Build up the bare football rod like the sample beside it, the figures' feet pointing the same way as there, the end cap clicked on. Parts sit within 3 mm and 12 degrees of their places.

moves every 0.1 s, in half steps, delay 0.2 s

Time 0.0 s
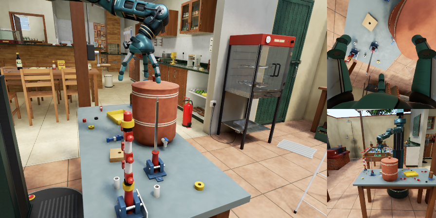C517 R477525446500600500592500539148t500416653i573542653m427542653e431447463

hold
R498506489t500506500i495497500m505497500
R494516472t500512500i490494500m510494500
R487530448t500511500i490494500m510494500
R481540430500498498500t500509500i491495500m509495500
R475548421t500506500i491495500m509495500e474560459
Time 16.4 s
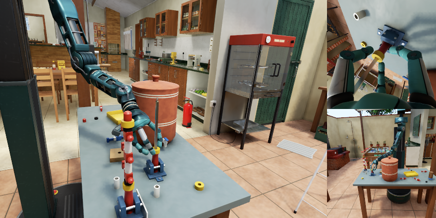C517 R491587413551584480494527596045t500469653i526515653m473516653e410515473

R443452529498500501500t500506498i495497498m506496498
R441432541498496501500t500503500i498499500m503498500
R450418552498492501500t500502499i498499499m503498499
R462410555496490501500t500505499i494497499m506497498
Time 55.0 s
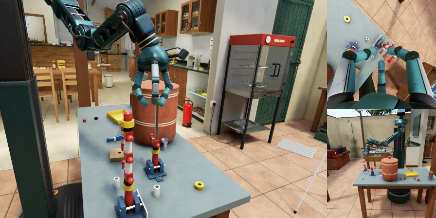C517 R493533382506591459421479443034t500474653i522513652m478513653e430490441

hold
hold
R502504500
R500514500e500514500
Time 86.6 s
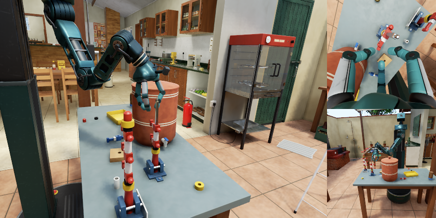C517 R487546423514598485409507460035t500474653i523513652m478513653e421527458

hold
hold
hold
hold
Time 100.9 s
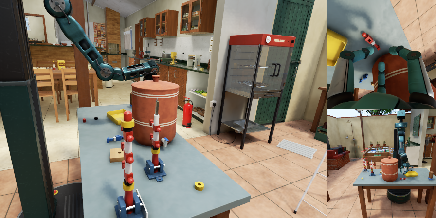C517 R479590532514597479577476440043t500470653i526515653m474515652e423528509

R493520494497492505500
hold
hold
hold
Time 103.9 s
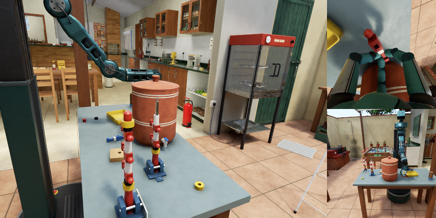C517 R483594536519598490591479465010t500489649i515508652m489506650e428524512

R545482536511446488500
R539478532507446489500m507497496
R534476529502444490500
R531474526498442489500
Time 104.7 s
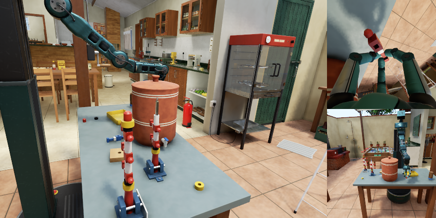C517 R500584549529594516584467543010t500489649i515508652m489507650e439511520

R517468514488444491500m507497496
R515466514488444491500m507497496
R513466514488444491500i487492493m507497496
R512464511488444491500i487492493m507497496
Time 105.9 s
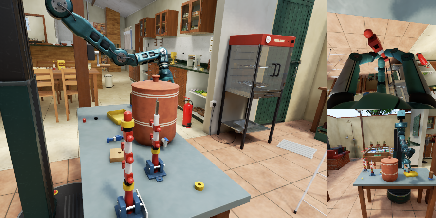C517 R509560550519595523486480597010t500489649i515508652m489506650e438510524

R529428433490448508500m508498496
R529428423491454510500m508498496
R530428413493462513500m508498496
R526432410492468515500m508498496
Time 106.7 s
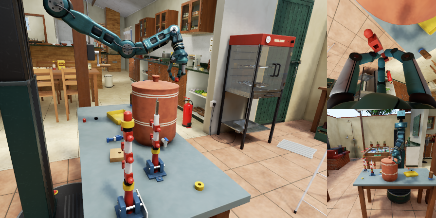C517 R520531517490598516435481574010t500489649i515508652m489506650e453496509

R516458444498482510500i487492493m508498496
R511474464499488506500i487492493m508498496
R504488483i487492493m508498496
R501496496i487492493m508498497
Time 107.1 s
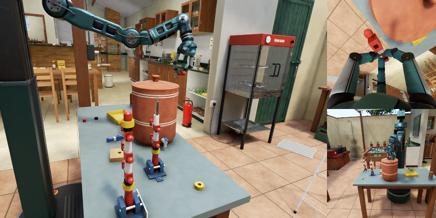C517 R523523506482597513429478566010t500489649i515508652m489506650e459485502

Rt501502500i487492493m508498497
Rt501502500i487492493m508498497
Rt501502499i487492493m508498496
Rt501502499i487492493m508498496 B498500506
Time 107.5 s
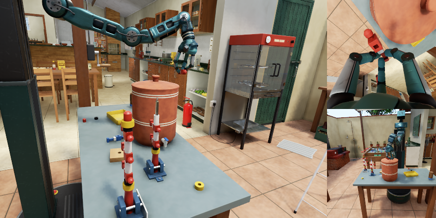C517 R523523506482597513428478566010t500489650i515508652m489506650e459485502

Rt501501499i488492493m507499496 B495500516
R500498500500500502500t501502499i488492493m507499496 B491500529
R497498503t501502499i487492493m508499496 B488500540
Rt501502499i487491493m508499497 B485499550
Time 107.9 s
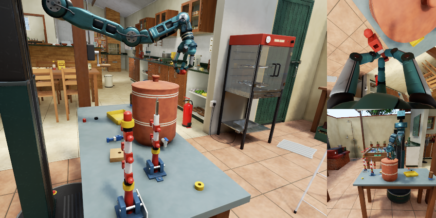C517 R521523511481597512426477563010t500489650i515508652m489507650e457484505

R497498503t501502499i487492493m508499497 B482499559
Rt501502499i487491493m508499497 B479499566
R497498501t501502499i487491493m508499497 B477498573
Rt501502499i487491493m508499497 B476498579
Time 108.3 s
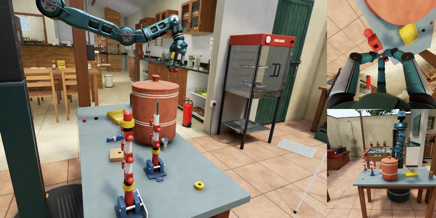C517 R508523534479597509417477550010t500489650i515508652m489506650e446484517

R497498501t501502499i487491493m507499497 B475498581
Rt501502499i487491493m507499497 B474498582
Rt501502499i487491493m507499497 B474498582
Rt501502499i487491493m507499497 B475498581
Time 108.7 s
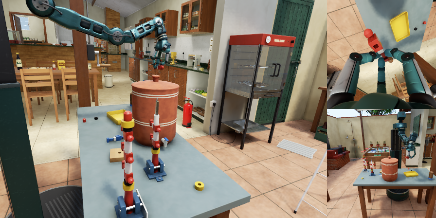C517 R483523561477597503407477530010t500489650i515508652m489506650e427484531

Rt501502499i487491493m507499497 B476498576
Rt501502499i487491493m507499497 B478498571
Rt501502499i487491493m507499497 B480499563
Rt501502499i487491493m507499497 B483499555
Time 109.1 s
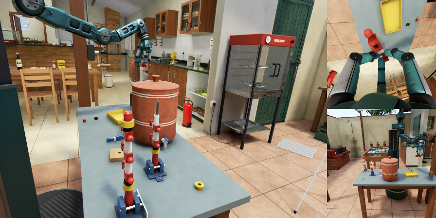C517 R454523581477597498403477509010t500489650i515508652m489506650e406484539

Rt501502499i487491493m507499497 B486499545
R504502499t501502499i487491493m507499497 B490499536
Rt501502499i487491493m507499497 B493499524
R504500500t501502499i487491493m507499497 B496499512
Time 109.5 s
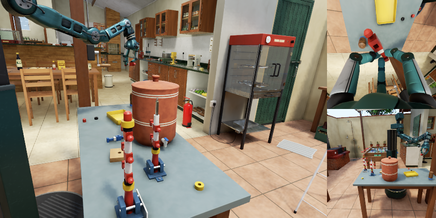C517 R434523590478597495403477495010t500489650i515508652m489506650e393484542

Rt501502499i487491493m507499497 B494499500
R503500498t501502499i487491493m507499497 B485500488
Rt501502499i487491493m507499497 B471500474
Rt501502499i487491493m507499497 B457501461
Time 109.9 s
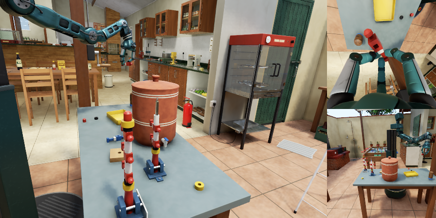C517 R432523589478597495403477494010t500489650i515508652m489506650e391484540

R498490485t501502499i487491493m507500497 B446502452
R499492487t501502499i487491493m507500497 B439503446
Rt501502499i487491493m507500497 B435503443
Rt501502499i487491493m507500497 B435504443
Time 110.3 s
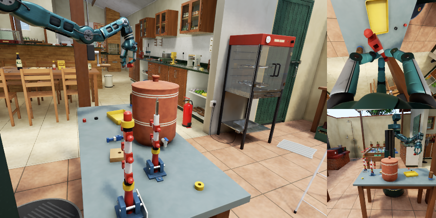C517 R440523557477597498403477505010t500489650i515508652m489506650e392484514

Rt501502499i487491493m507500497 B438503447
Rt501502499i487491493m507500497 B445503453
Rt501502499i487491493m507500497 B455502462
Rt501502499i487491493m507500497 B468502472
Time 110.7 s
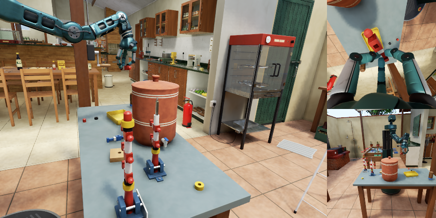C517 R443523517477597501405477520010t500489650i515508652m489506650e390484481

R503504508500500500500t501502499i487491492m507500497 B482501486
R502506513t501502499i487491492m507500497 B495501493
Rt501502499i488491493m507500497 B504501490
Rt501502499i488491493m507500497 B508501477
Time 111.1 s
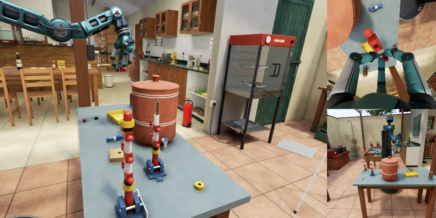C517 R443522502478597504406477525010t500489650i514508652m489506650e388484470

R504502498t501502499i488491493m507500497 B510501462
Rt501502499i488491493m507500497 B512500448
R502498491t501502499i488491493m507500497 B514500437
Rt501502499i488491493m507500497 B516500429
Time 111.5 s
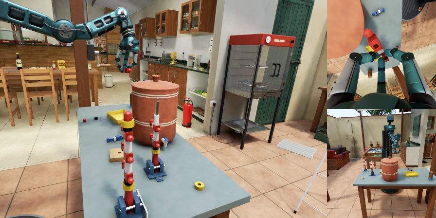C517 R454523493478597505409477534010t500489650i514508652m489506650e396484465

R502502501t501502499i488491493m507500497 B518499424
R502500501t501502499i488491493m507500497 B520499419
Rt501502499i488491493m507500497 B520499417
Rt501502499i488491493m507500497 B519499419
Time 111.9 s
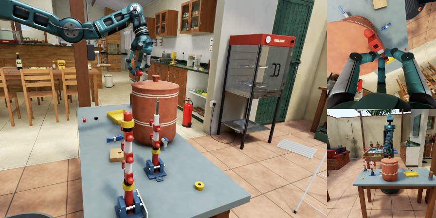C517 R473523466479597509418477552010t500489650i514508652m489506650e411484451

Rt501502499i488490493m507500497 B518499421
Rt501502499i488490493m507500497 B517499428
Rt501502499i488490493m507500497 B515500436
R499500504t501502499i488490493m507500497 B513500447
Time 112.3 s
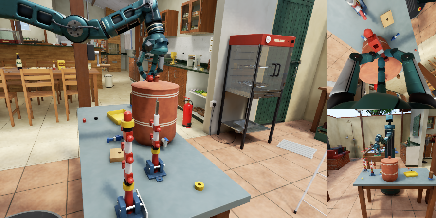C517 R488523430482597514433477570010t500489650i514508652m489507650e423484433

Rt501502499i488490493m507500497 B510500459
Rt501502499i488490493m507501497 B507500472
R498498502t501502499i488490493m507501498 B503500487
R498498504t501502499i488490493m507501498
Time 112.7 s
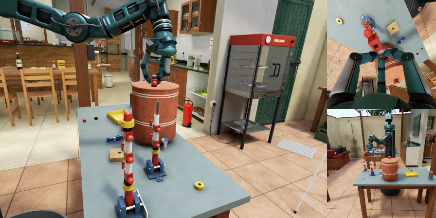C517 R492523415484597516440477577010t500489650i514508652m489507650e428484422

Rt501502499i488490493m507501498
Rt501502499i488490493m507501497
Rt501502499i488490493m507501497
Rt501502499i488490493m507501497
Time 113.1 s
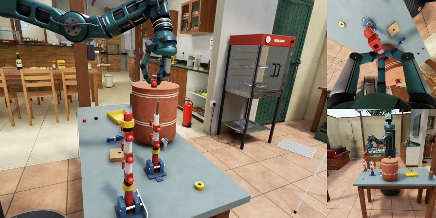C517 R492523414484597516441477577010t500489650i514508652m489507650e429484421

Rt501502499i488490493m507501497
Rt501502499i488490493m507501497
Rt501502499i488490493m507501498
Rt501502499i488490493m507501498
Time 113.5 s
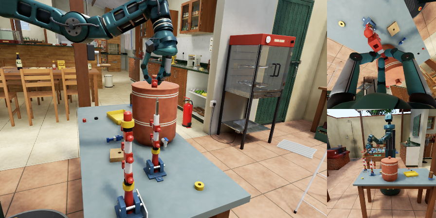C517 R492523414484597516441477577010t500489650i514508652m488507650e429484422

Rt501502499i488490493m507501498
R504500500502496500500t501502499i488490493m507501497
R512504501504486498500t501502499i488490493m507501497
R520506499508476497500t501502499i488490493m507501497
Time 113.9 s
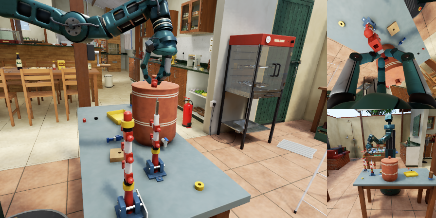C517 R492523415484597516440477576010t500489650i514508652m489507650e429484422

R526508500510468497500t501502499i488490493m507501498
R526506500510468495500t501502499i488490493m507501498
R522504502508474495500t501502499i488490493m507501498
R514504501506482496500t501502499i488490493m507501497
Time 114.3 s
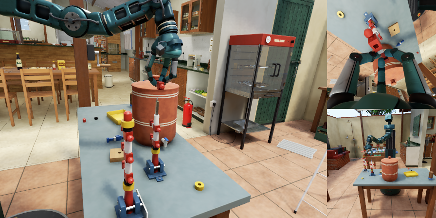C517 R497524415482597519425474561010t500489650i514508652m488507650e430479419

Rt501502499i488490493m507501497
Rt501502499i488490493m507501497
Rt501502499i488490493m507501498
Rt501502499i488490493m507501498
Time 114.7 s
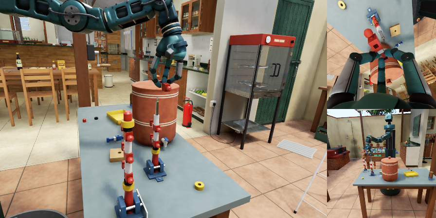C517 R499525415482596520420473554010t500489650i514508652m488507650e431477418

Rt501502499i488490493m507501498
Rt501502499i488490493m507501497
Rt501502499i488490493m507501497
Rt501502499i488490493m507501497
Rt501502499i488490493m507501498
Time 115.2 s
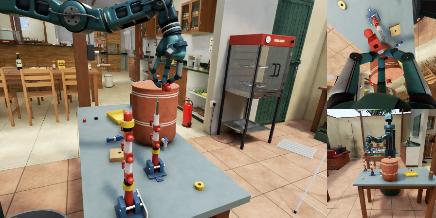C517 R499525415482596520420474555010t500489650i514508652m489507650e430477418

Rt501502499i488490493m507501498
R494502506t501502499i488490493m507501498
R481506517500498500500t501502499i488490493m507501498
R468514526498496502500t501502499i488490493m507502497
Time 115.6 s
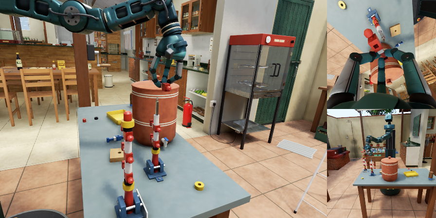C517 R498525415482596520420474555010t500489650i514508652m489507650e430478418

R466520528498496502500t501502499i488490493m507502497
R472526522498496502500t501502499i488490493m507502497
R485534511t501502499i488490493m507502498
R496534504t501502499i488490493m507502498
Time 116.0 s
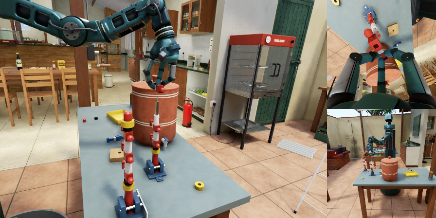C517 R492529421481596518419474553010t500489650i514508652m488507650e427489422

R500530500t501502499i488490493m507502498
R502524500t501502499i488490493m507502498
R500520500t501502499i488490493m507502498
R500522500t501502499i488490493m507502498
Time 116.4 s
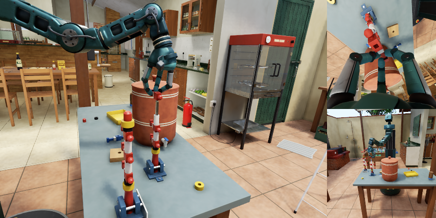C517 R492535421480596518419473553010t500489650i514508652m488507650e425492422

R500530500t501502499i488490492m508502497
R500540500t501502499i488490493m508502498
R500542500t501502499i488490493m508502498
R500538500t501502499i488490493m507502498
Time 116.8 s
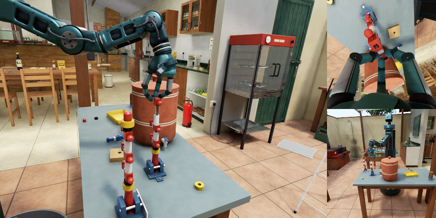C517 R492541421480596518419473553010t500489650i514508652m488507650e424494422

R500530500t501502499i488490492m508502497
R500518500t501501500i493494496m505501499
R500508500t500501500i499499500m501500500
R500502500t500499500i501500500m499500500
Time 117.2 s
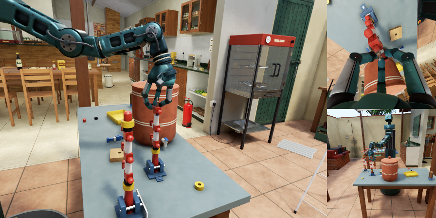C517 R492547421480596518419473553010t500489650i515508652m489507650e423496422

Rt500498500i501500500m498501500
Rt500497500i501501499m498501500
Rt500496500i502501499m497502500
Rt500490501i505503500m493504501
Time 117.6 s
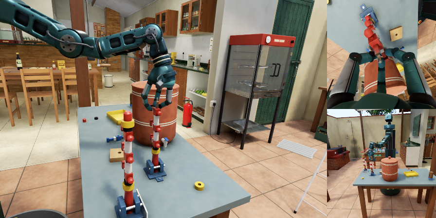C517 R492548421481596518419474553014t500488650i517510653m487507650e423496422

Rt500488502m493504501
hold
Rt500496501m497502501
hold
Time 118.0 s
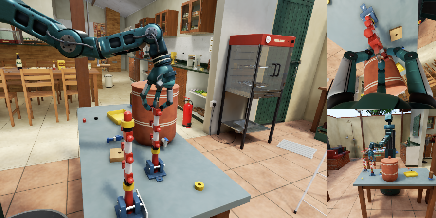C517 R492548421481596518419474553031t500476652i521512653m480511651e423496422

hold
R500474500t500499501i501501500m498501501
R498448500
R494420506502498498500
R481418517502494498500
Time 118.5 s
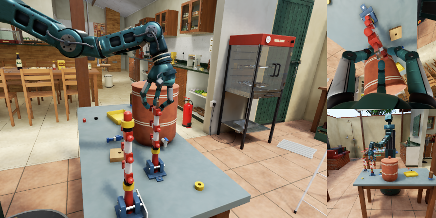C517 R492543421481596518419474553034t500474653i522513653m478513653e424495422

R457452541502488496500
R433504563502480494500
R422538579502476494500
R422544583500474494500
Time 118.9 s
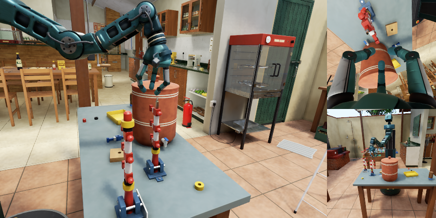C517 R484533428483597518414476546035t500474653i523513653m478513653e420503425

R422546583500476494500
R424546579502476494500
R424548581502476494500
R426548581500474494500
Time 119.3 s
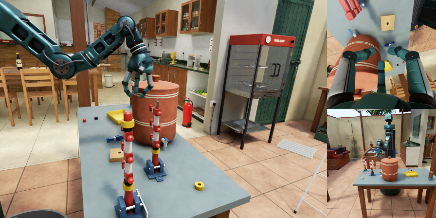C517 R468542445485598516406481530035t500474653i523513653m478513653e406519433

R426546581500474494500
R426546581500476494500
R426546581500476494500
R426548581500474494500
